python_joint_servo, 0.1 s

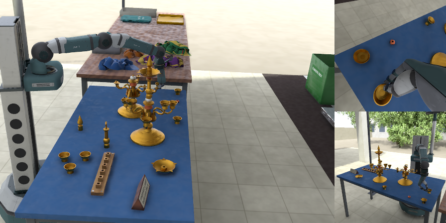R joints -10 76 34 67 101, 755 158 65, 3 61 -79, 2 -79 -61, 0, tips 15 39 124, 21 50 125, 4 52 125. Torso joints 582. Base. Camera 260 -2044 931, 22 88 -42, 97 -22 4
arm.servo_j([-0.181, 1.332, 0.600, 1.174, 1.754])
arm.gripper.move(0.000)
arm.move_thumb(0.015, 0.039, 0.124)
arm.move_index(0.021, 0.050, 0.125)
arm.move_middle(0.004, 0.052, 0.125)
torso.move(0.582)
base.move(0.000, 0.000, 0.000)

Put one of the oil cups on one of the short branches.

arm.servo_j([-0.181, 1.321, 0.602, 1.185, 1.754])
arm.move_thumb(0.017, 0.052, 0.120)
arm.move_index(0.020, 0.041, 0.121)
arm.move_middle(0.004, 0.048, 0.123)
